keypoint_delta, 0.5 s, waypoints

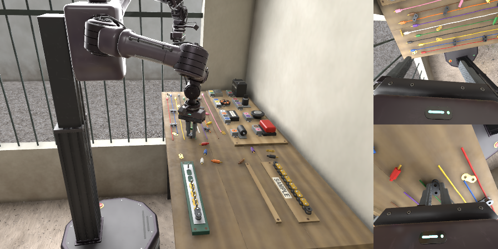R 34 581 1100, 0 100 0, -90 0 43, 17. L -34 307 1484, 0 100 0, -17 0 -99, 110. Base. Camera 596, 1 44 90, 100 -2 0

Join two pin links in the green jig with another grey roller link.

R500476497485499508516499494 L500500500 B500500500
